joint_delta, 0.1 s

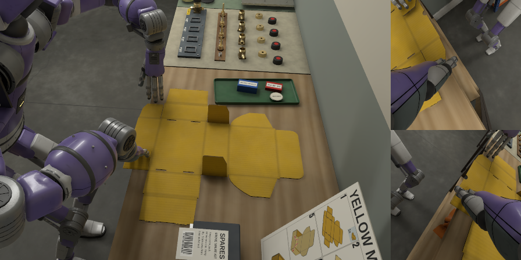R joints 118 61 -104 127 86 -59 -23, 373 -161 28, 0 -30 -95, 3 95 -30, 30, tips 55 104 74, 27 144 97, 5 156 99, -18 145 97. L joints 92 71 -69 126 80 -90 -35, 374 298 57, -2 60 -80, -3 80 60, 30, tips 55 -104 75, 27 -143 96, 4 -154 102, -18 -145 97. Torso joints 367. Base. Camera 604 -723 813, -5 70 -71, 100 9 1

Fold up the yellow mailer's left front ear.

R501481491492486477520485t500500500i500500500m499486514 L499486497499493495511499i500500500m500501501r500500501 B500500500
